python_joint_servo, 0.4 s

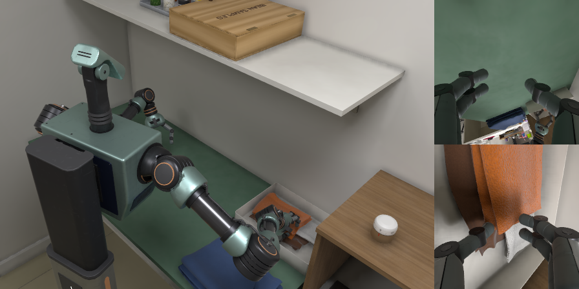R joints -31 66 110 17 -37 61, 464 -499 64, 66 -18 -73, 70 -18 69, 34, tips 0 -26 146, 12 25 146, -12 25 147. L joints 40 8 66 39 -111 143, 584 186 122, -11 -50 -86, 73 -62 27, 51, tips 0 34 145, 12 -33 147, -12 -34 147. Torso joints 724. Base. Camera -666 -780 1243, 71 39 -58, 51 -86 4
right.servo_j([-0.548, 1.155, 1.925, 0.294, -0.654, 1.058])
right.gripper.move(0.034)
right.move_thumb(0.000, -0.026, 0.146)
right.move_index(0.012, 0.025, 0.146)
right.move_middle(-0.012, 0.025, 0.147)
left.servo_j([0.692, 0.141, 1.150, 0.673, -1.941, 2.492])
left.gripper.move(0.051)
left.move_thumb(0.000, 0.034, 0.145)
left.move_index(0.012, -0.033, 0.147)
left.move_middle(-0.012, -0.034, 0.147)
torso.move(0.724)
base.move(0.000, 0.000, 0.000)

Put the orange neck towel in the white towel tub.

right.servo_j([-0.525, 1.168, 1.922, 0.377, -0.683, 1.001])
right.move_index(0.012, 0.025, 0.147)
left.servo_j([0.691, 0.141, 1.152, 0.674, -1.941, 2.492])
